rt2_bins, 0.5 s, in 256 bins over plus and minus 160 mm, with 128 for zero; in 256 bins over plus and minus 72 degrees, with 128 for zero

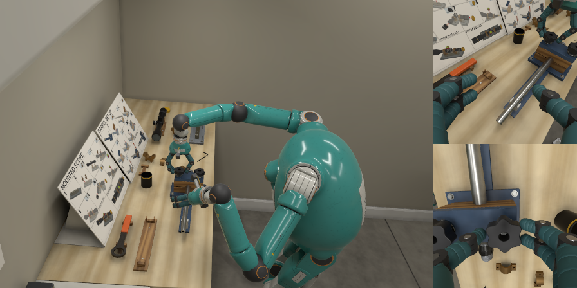R 567 46 120, 0 0 -100, 96 27 0, 43, tips 0 -33 146, 12 27 146, -12 27 147. L 446 325 199, 67 -47 -57, -58 -82 0, 72, tips 0 45 145, 12 -44 147, -12 -44 146. Base. Camera 52 1556 1186, 20 -84 -50, -96 -27 7

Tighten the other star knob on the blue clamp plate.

0 128 128 128 128 128 55 210 128 145 123 128 114 123 128 113 123 128 128 128 128 128 128 109 128 128 128 128 128 128 128 128 128 128 128 128
